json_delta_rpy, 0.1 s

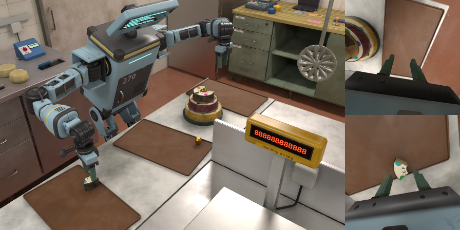R 419 -590 71, 0 0 -100, -97 24 0, 56. L 425 384 212, 0 0 -100, 1 100 0, 44. Base. Camera 1330 -1153 1003, -54 65 -54, 77 64 -1

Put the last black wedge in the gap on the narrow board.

{"right": {"position": {"x": -0.2, "y": -1.7, "z": -0.7}}}
